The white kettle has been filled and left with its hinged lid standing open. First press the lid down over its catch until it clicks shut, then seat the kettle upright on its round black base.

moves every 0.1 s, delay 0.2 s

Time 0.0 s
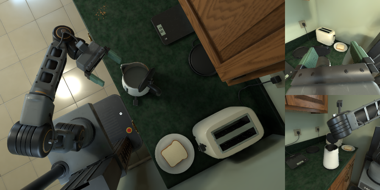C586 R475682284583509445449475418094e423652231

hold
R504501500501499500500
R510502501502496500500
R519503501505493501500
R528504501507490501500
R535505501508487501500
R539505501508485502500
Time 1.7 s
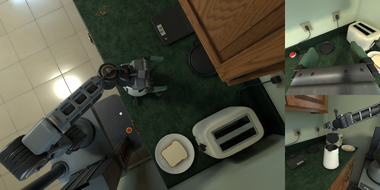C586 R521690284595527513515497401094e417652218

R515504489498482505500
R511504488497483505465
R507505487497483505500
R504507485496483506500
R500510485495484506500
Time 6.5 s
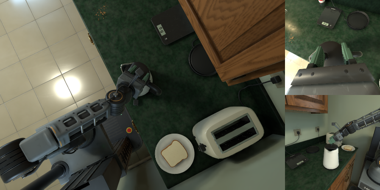C586 R499717291544561566585495448051e411652216

R516495469500501500500
R521503465500502500500
R522511464
R521520466499501500500
R519528471
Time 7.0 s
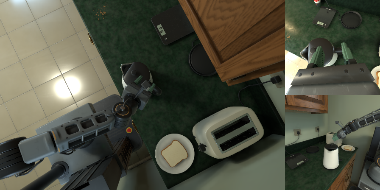C586 R506715278545561565584495446051e409653219

R513534482499501501500
R507535492499501501500
R503528498
R501519500499501500500
R500510500
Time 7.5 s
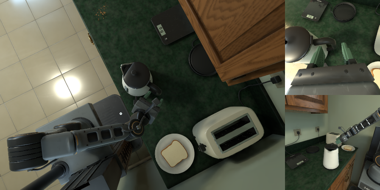C586 R514730266546561565584495446051e421651223

hold
hold
hold
R500505501
R500512502499500501500
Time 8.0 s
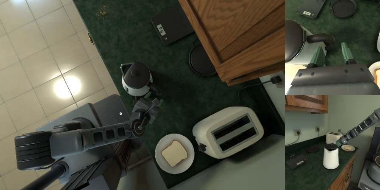C586 R514735265546562564583495445051e425651224

R501519504
R503523507499500501500
R507521512
R511517516
R512515517
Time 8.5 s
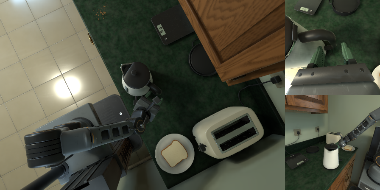C586 R515743267545563563583495445051e432652225

R512514516499500500500
R509511512
R506508508
R503504504
hold
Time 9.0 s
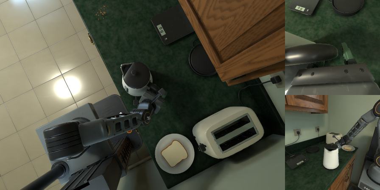C586 R521751276545564562583495445051e444655229

hold
R499500500500500501460
R500500500500500501460
R500500500500500500460
hold
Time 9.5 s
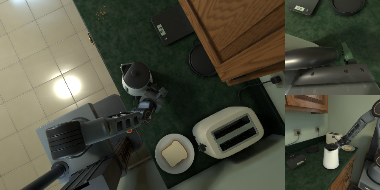C586 R521752276545564562583495445051e445655230

R500500500500500500460
R500500500500500500461
hold
hold
hold
